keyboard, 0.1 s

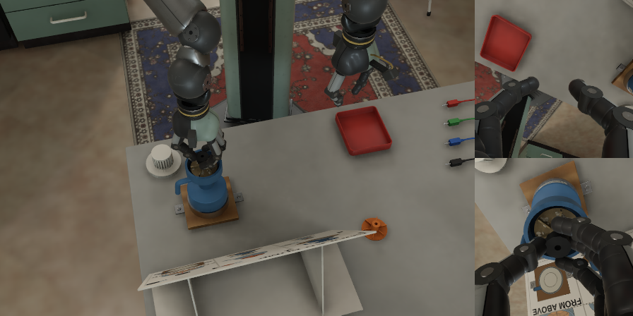R -110 942 698, 0 100 -1, 100 0 -8, 20, tips 0 -15 144, 23 7 144, 0 22 147, -23 7 144. L 197 857 785, 0 100 0, -79 0 -62, 30, tips 0 25 145, 23 -102 129, 0 -23 147, -23 -102 129. Base. Camera 1135, -3 81 59, 100 3 0

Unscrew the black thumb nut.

R> q12 x15 thumb 0 -1 0 index 0 1 1 ring 0 2 0
